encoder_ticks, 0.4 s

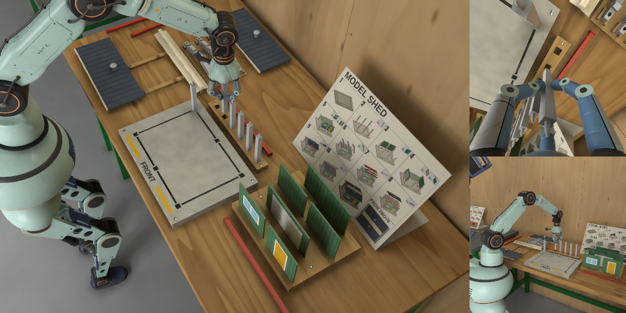R joints 16 36 80 2 57 -20, 551 -155 110, 1 0 -100, 100 6 1, 12, tips 0 -13 145, 12 7 146, -12 7 146. Torso joints 285. Base. Camera 107 -1098 1218, 27 53 -81, 89 -45 0
2225,2453,2957,2076,2700,1816,12,0,-13,145,12,7,146,-12,7,146,285,0,0,2048

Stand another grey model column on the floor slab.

2263,2400,2973,2081,2739,1778,0,0,-5,141,-1,0,139,1,0,139,285,0,0,2048
